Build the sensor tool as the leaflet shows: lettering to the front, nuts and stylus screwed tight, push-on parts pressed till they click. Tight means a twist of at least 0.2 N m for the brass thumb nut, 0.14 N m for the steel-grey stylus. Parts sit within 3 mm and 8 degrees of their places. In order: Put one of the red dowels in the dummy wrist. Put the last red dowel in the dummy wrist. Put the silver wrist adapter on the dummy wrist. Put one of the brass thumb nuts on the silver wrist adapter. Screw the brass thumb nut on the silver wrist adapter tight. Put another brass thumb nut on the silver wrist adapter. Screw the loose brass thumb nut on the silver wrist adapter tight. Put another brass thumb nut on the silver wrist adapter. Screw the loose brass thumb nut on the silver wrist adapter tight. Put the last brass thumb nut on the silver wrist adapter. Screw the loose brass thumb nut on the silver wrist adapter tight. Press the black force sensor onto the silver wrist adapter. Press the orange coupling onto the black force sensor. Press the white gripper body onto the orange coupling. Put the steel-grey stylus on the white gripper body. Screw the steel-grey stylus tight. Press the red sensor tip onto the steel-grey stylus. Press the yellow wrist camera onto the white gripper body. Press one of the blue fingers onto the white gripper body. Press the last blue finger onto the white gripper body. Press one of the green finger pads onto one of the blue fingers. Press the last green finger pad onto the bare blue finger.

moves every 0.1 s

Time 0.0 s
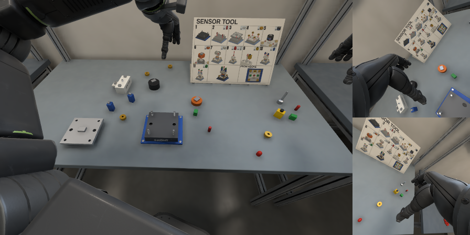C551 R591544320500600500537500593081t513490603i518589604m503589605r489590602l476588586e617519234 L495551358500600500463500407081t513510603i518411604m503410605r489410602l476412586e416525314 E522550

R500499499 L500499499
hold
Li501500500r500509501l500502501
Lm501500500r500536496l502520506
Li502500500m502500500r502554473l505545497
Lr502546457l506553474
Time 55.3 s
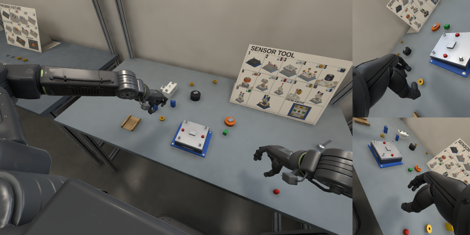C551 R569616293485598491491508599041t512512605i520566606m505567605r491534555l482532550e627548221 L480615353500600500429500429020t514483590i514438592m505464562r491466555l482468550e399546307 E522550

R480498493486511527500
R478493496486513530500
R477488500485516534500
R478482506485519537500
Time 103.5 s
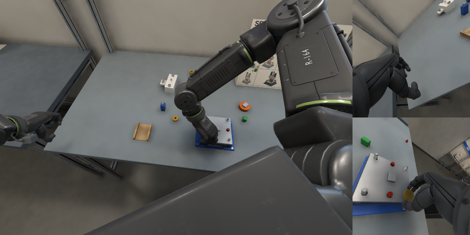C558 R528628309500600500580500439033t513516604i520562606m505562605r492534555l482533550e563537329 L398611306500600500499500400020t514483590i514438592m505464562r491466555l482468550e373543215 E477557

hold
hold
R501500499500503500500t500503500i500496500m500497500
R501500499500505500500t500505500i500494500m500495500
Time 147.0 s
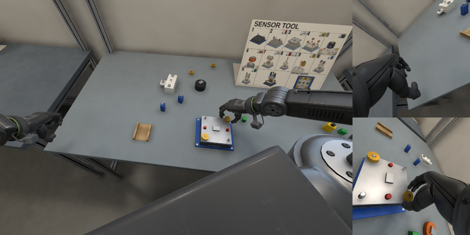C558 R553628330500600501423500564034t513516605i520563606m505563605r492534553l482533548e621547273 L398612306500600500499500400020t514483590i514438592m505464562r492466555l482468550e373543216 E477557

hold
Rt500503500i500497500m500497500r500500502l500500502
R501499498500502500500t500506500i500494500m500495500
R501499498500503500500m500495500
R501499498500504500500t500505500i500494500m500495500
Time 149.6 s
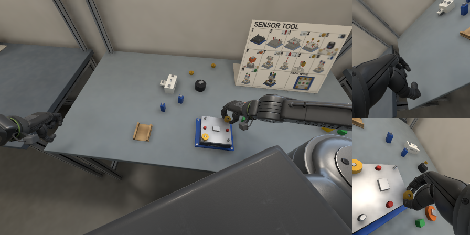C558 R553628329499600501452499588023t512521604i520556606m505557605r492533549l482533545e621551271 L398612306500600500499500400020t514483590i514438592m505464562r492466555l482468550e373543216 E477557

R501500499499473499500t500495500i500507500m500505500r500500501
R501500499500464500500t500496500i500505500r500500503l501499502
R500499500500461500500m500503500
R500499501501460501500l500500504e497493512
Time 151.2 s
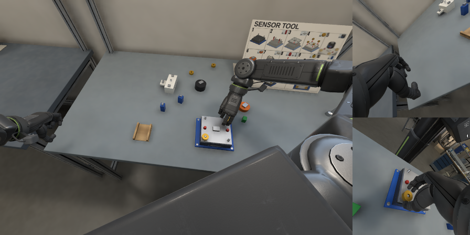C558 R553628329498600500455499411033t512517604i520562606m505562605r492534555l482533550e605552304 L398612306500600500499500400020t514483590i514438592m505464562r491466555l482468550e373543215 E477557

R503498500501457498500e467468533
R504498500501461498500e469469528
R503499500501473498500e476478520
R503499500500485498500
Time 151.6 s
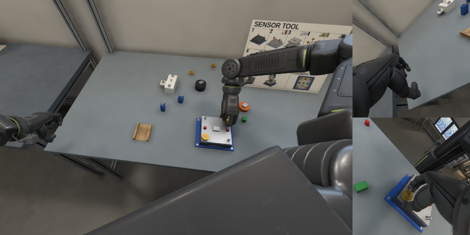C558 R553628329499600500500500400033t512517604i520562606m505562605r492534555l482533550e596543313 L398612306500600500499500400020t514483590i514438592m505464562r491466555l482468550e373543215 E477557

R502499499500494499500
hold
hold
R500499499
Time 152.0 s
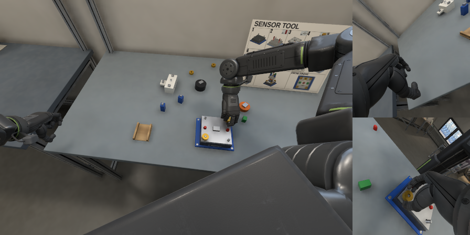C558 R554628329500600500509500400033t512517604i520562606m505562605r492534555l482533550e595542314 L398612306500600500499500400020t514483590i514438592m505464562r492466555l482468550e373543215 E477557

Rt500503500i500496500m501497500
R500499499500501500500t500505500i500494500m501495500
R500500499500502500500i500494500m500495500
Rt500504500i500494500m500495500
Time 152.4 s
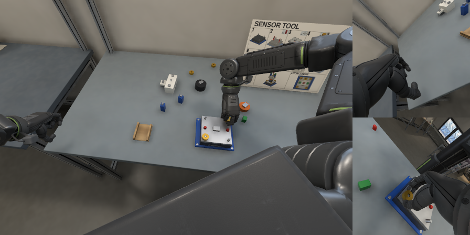C558 R554628329500600500508500400024t512520604i520556606m505558605r492534555l482533550e595542314 L398612306500600500499500400020t514483590i514438592m505464562r491466555l482468550e373543215 E477557

R501500499500502500500t500499500i500494500m500495500
Ri500498500m500495500
R500500499500505500500t500502499i499497499m500499499
R500500500500520500500t501511498i499494498m500496498r500500499l501500499
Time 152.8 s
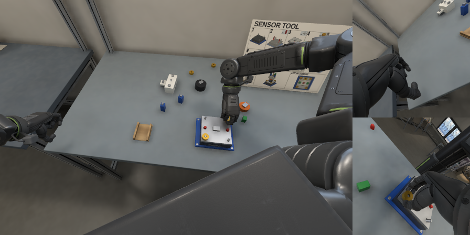C558 R554628329500600500504500400023t512520604i520554606m505555605r492534555l482533550e595542314 L398612306500600500499500400020t514483590i514438592m505464562r492466555l482468550e373543215 E477557

R500500500500537500500t502519495i498490496m499493496r500500497l501500498e523514481
R500500499500553500500m499492497
R501500499500563501500t502513497i498491498m500494498l501500498e540524458 Le500499503
R501499499500569501500t502513497r500500498l500500498
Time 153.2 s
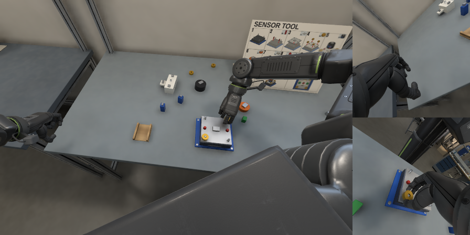C558 R553628329500600500451500413020t512522604i520554605m505554604r492534553l483533547e603547306 L398612306500600500499500400020t514483590i514438592m505464562r492466555l482468550e373543215 E477557

R501499499500571501500t502516496i498491497m500494498r500500498
R501499499500572500500t503518494i498490496m500493497r500500498l500500498
R501499499500572501500t503520494i498489496m499492497r500500498
R501499499500572501500r500500498l500501498
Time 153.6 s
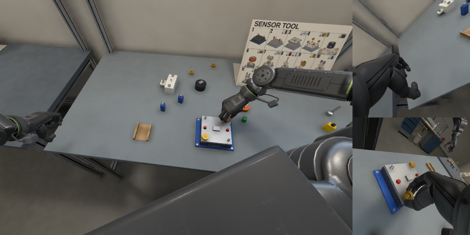C558 R554628329501600500404501472019t511522604i520554605m505554605r492534550l482533545e615551289 L398612306500600500499500400020t514483590i514438592m505464562r492466555l482468550e373543216 E477557

R501499499501571501500t504519494r500500498
R501500499501568501500i498488496l500501498
R501500499501564501500e510499464
R500499499501560502500m500490496r499501499l500501499
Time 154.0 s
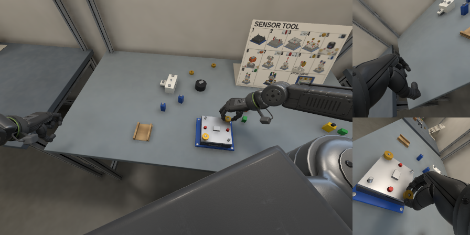C557 R554628330502600499410502544019t512524604i520555606m504555605r492534549l482534543e621552274 L398612306500600500499500400020t514483590i514438592m505464562r491466555l482468550e373543216 E477557

R500499498501555502500e504504480
R499499499502550502500e502501492
R500499499502543501500
R499499499502529501500i498486495r500501499e500499504
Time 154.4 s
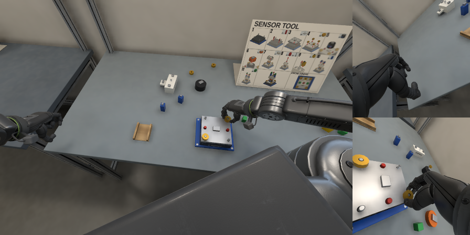C558 R554628329500600499441501581019t512524604i520555606m504555605r491534548l482535543e622553270 L398612306500600500499500400020t514483590i514438592m505464562r491466555l482468550e373543216 E477557

hold
R500499499
hold
hold
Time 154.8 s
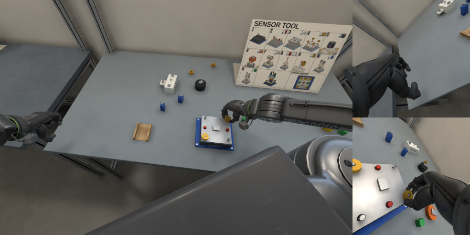C558 R554628329500600500452500588019t512523604i521554605m504555605r491535547l482535543e622552270 L398611306500600500499500400020t514483590i514438592m505464562r491466555l482468550e373543216 E477557

hold
Rt502513497i498491498m501494498r500501500
Rt501504499i499497499m500498499r500501500
R500499499500499500500t500499500i500501500m500501500r500499500
R500500499500497500500t500499500i500501500m499501500r500499500
R500500498500486500500t500498500i500502500m500502500
R500500498500474500500t500498500i500502500m500502500
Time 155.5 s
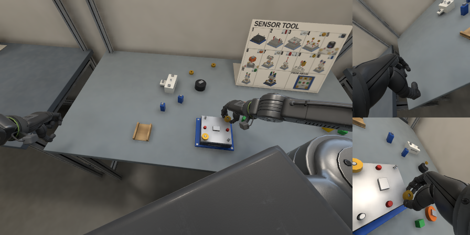C558 R554628329500600500449500586023t511521604i521556606m504557605r492535547l482535543e622552271 L398611306500600500499500400020t514483590i514438592m505464562r492466555l482468550e373543216 E477557

R500500499500464500500t501495500i500507500m500506500r500500501l500500501
R501499500500461500500t501496500m501506500r500499503l501498502
R500499501501460500500i499504500m501505500l500498505
R500498501501458500500m501501500r500499506l500499503
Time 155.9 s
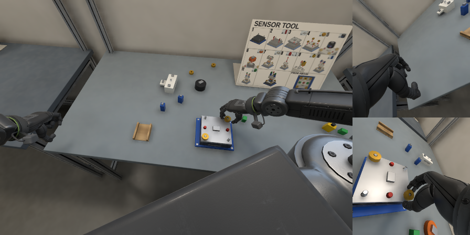C558 R554628329501600499420501559033t512517604i521563606m505563605r492534550l482533545e621547274 L398611306500600500499500400020t514483590i514438592m505464562r491466555l482468550e373543216 E477557

R500499500501452501500l500500502
R499498500500445501500l500500501
R498498499500438502500l500500501
R497497499500433502500r500500501l500500501
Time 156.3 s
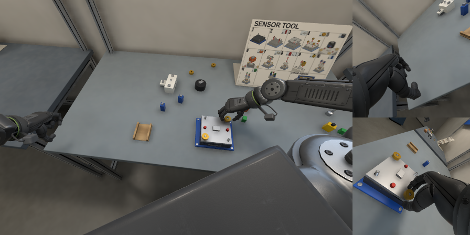C557 R554628329501600500400501509034t512517604i520563606m505563605r492533554l482533548e619549281 L398611306500600500499500400020t514483590i514438592m505464562r491466555l482468550e373543216 E477557

R498498499500431502500r500500501l501500501
R499498499499430501500l501500501
R499498499499429500500l500500501e472508549
R500498499500430499500l500500501
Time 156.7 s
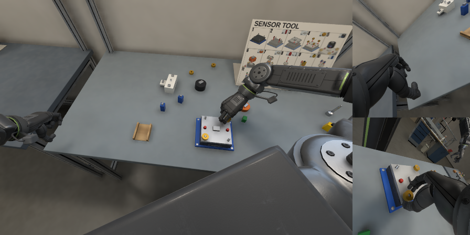C558 R554628329499600501415500447034t512517604i520563606m505563605r492533555l482533549e612552294 L398611306500600500499500400020t514483590i514438592m505464562r491466555l482468550e373543216 E477557

R500499499500438499500e470497543
R500499499500448499500e470486539 Le500500500
R501499500500456498500e469476536 Le500500500
R502498500500459498500l500500501e469470533 Le501500501
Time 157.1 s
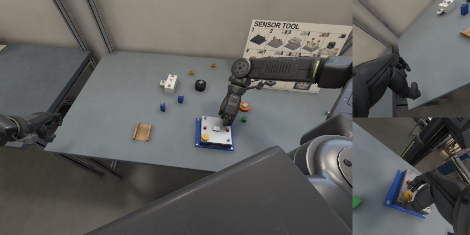C558 R553629329498600500471500404034t512517604i520563606m505563605r492533555l482533549e603550306 L398612305500600500499500400020t514483590i514438592m505464562r491466555l482468550e373543215 E477557

R503498500501461498500e469471529
R503498500501470498500
hold
R502499499500492499500
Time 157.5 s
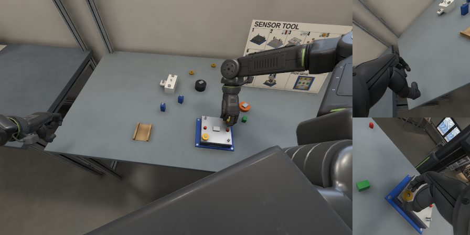C558 R554628329499600501506501400034t512517604i520563606m505563605r492533555l482533550e596543313 L398612305500600500499500400020t514483590i514438592m505464562r492466555l482468550e373543215 E477557

hold
hold
hold
R500500499500501500500t500501500i500497499m500498500
R500500499500502500500t500504500i500494499m500495500
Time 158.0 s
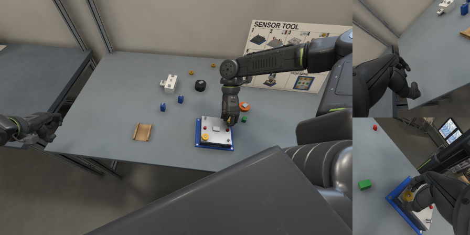C558 R554628329500600500508500400034t512517604i520563606m505563605r492533555l482533550e595543313 L398612306500600500499500400020t514483590i514438592m505464562r492466555l482468550e373543216 E477557

Ri500494500
R500500499500502500500t500504500m500495500
R500500499500502500500t500503500i500496500m500495500
R500499499500505500500t500503500i500495500m500495500e500499500
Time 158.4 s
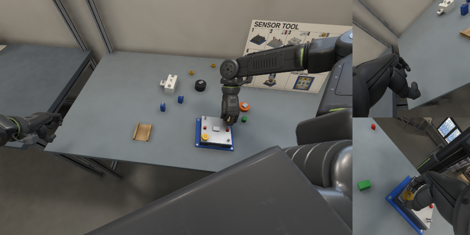C558 R554629329500600500506500400024t512520604i520556605m505557605r492533555l482533550e596543313 L398612306500600500499500400020t514483590i514438592m505464562r492466555l482468550e373543216 E477557

R500499499500518500500t500499500i500494500m500499500e507500494 Le500503500
R500499499500535500500t500503499i499498499m500498499e520510483
R500500499500552500500t501512497i499495498m500495497r500501498l501500498e533518470
R500500500500563501500t502516496i499495497m500493497r500500497
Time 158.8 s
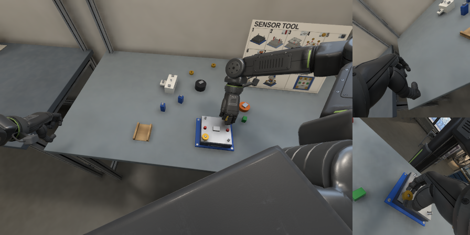C558 R554628329500600500484500401022t512520604i520555606m505555605r492533555l482533550e601545309 L398612306500600500499500400020t514483590i514438592m505464562r491466555l482468550e373543215 E477557

R501500499500569501500i499494498m500494498
R501499499500572501500t502515496i498493498m500494498r500500498l501500498
R501499499500573501500t503517495i498491497m500492497r500500498
R501499499500573501500t503519494i498490497r500500498l500500498
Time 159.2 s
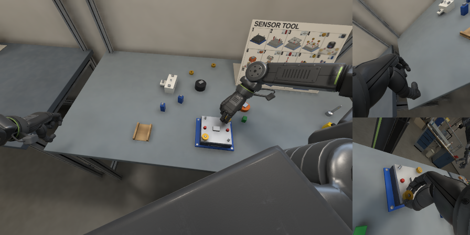C558 R553628329500600500422500437020t512522604i520555605m505555605r492534552l483533548e613551294 L398612306500600500499500400020t514483590i514438592m505464562r491466555l482468550e373543215 E477557

R501499499500572501500r500500498l500500498
R501499499500572501500r500500498
R501499499501568501500m499491496r500500498l500500498
R500499498501563501500
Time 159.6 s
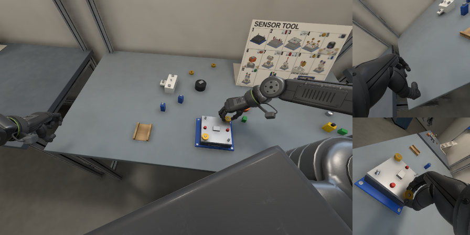C557 R554628330501600499401501511019t512523604i520555605m506555605r492533550l482533545e620553277 L398612306500600500499500400020t514483590i514438592m505464562r491466555l482468550e373543216 E477557

R500499498501558501500
R499499498501554502500t503516495i498488497r500501499l500501499e504499483
R499499499501549502500e502500492
R499499499502543502500e500498501
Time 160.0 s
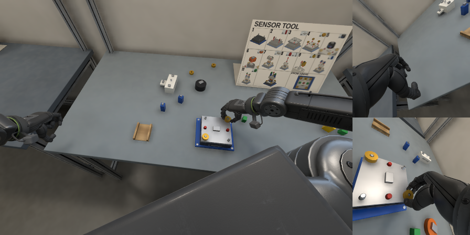C558 R554628329501600499431501572019t512524604i520555605m505555605r492534548l482534544e622553270 L398612306500600500499500400020t514483590i514438592m505464562r491466555l482468550e373543216 E477557

R500499499502530501500
Rm500490497r499501499l500501499
hold
R500499499
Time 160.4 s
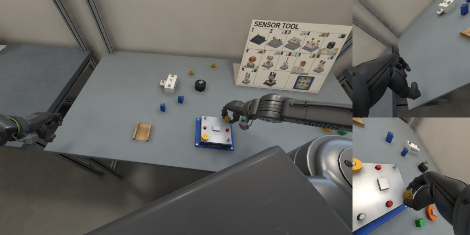C558 R554628329499600500452500588019t513523604i520555606m505555605r491535548l482535543e622552270 L398612306500600500499500400020t514483590i514438592m505464562r492466555l482468550e373543216 E477557

R500499499
hold
Rt502513496i499492497m500493497r500501500
Rt501505499i499497499m500498499
Rt500499500i500501500m500501500r500499500
Rt500499500i500502500m500501500r500499500
R500499499500497500500t500498500i500502500m500502500
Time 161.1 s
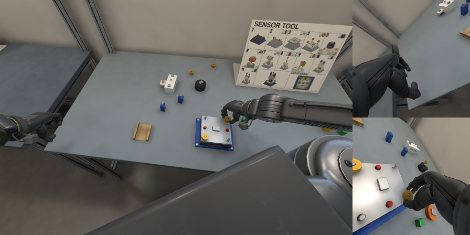C558 R554628329500600500452500588023t512521604i520557605m505556605r491535547l482535543e622552271 L398612306500600500499500400020t514483590i514438592m505464562r491466555l482468550e373543216 E477557

R500500499500486500500t500498500i500502500m500502500
R500500499500473500500t500495500i500506500m500506500r500500501l500500501
R500500499500465500500i500505500r500500503
R501499500500461500500t500497500r500499503l501498504
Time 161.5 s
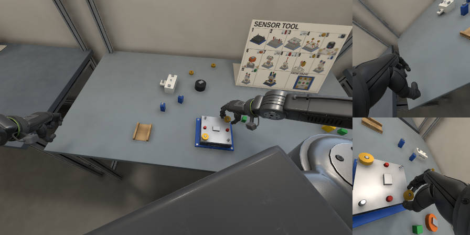C557 R554629329500600499434501575031t512518604i520562605m505561605r491535548l481535544e621550272 L398612306500600500499500400020t514483590i514438592m505464562r492466555l482468550e373543216 E477557

R500499500501460500500r500499506l501497504
R500499501501459500500l501498504e496498515
R500499500501453501500l500500503
R499498500500446501500r500500502l500500502
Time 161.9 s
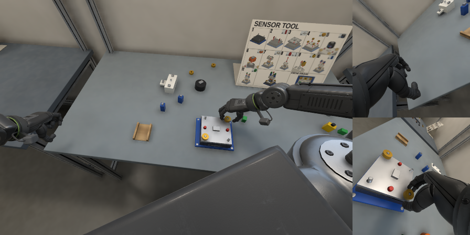C558 R554629329502600500408502540034t512516604i520563605m505563605r491533554l482533548e620548276 L398612306500600500499500400020t514483590i514438592m505464562r491466555l482468550e373543216 E477557

R498498499500439502500
R498497499500434502500r500500501l500500501
R498498499500431502500
R499498499500430501500
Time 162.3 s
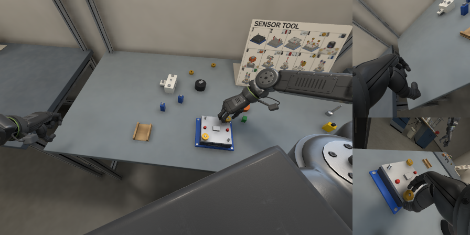C558 R554628329500600501406500465034t512516604i520563605m505563605r492533555l482533550e616551287 L398611306500600500499500400020t514483590i514438592m505464562r491466555l482468550e373543216 E477557

R499498499499430500500e471508551
R499499499499431499500
R499499499500437499500e469499544
R500499499500444499500e468486541 Le501500501
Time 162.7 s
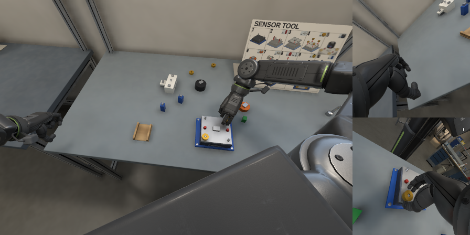C558 R553628329498600501453500412034t512516604i520563605m505563605r492534555l482533550e608553301 L398612306500600500499500400020t514483590i514438592m505464562r492466555l482468550e373543215 E477557

R501499499500450498500e467475538 Le500500500
R503498500500455498500e465469535
R504498500501460498500e467470530
R503498500501473498500
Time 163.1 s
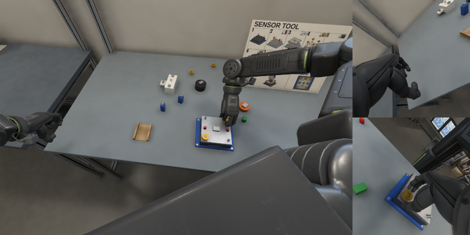C558 R553629329498600500495500400034t512516604i520563605m505563605r492534555l482533550e598545311 L398612306500600500499500400020t514483590i514438592m505464562r491466555l482468550e373543215 E477557

R503498500500485498500
R502499499500494499500
R501499499
hold
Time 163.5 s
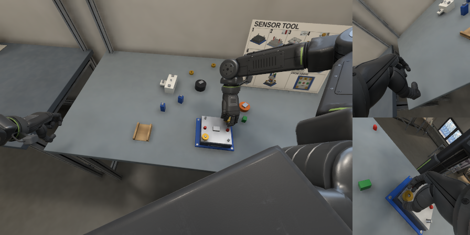C558 R554628329499600500508500400034t512516604i520563605m505563605r492534555l482533550e595542314 L398612306500600500499500400020t514483590i514438592m505464562r491466555l482468550e373543215 E477557

hold
Rt500502501i500496500m500497500
R500500499t500504501i500494500m500495500
hold
Rt500505500i500494500m501495500
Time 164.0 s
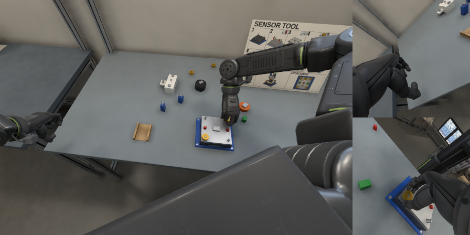C558 R554628329500600500508500400025t512520605i520557605m505558605r492534555l482533550e595542314 L398612306500600500499500400020t514483590i514438592m505464562r491466555l482468550e373543215 E477557

R500500499500501500500t500506500i500494500m501495500
R500499499500504500500t500506500i500494500m500495500
R500499499500518500500t500504499i499497499m500498499
R500500499500535500500t501512497i498494498m499495498r500500499l501500499
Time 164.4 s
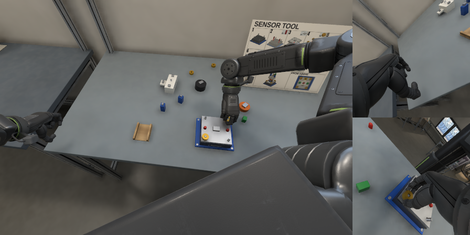C558 R554628329500600500499500400021t512521605i521555606m505556606r492534555l482533550e596543313 L398612306500600500499500400020t514483590i514438592m505464562r492466555l482468550e373543215 E477557

R500500499500553500500t502520493i498491496m500492496r500500497l501500498e533518471
R500500499500564501500t503522492i498489496m500491496e540524459 Le500500502
R501499499500569501500t503523492i498488496m500490496l501500498
R501499499500571501500r500500498l500500498
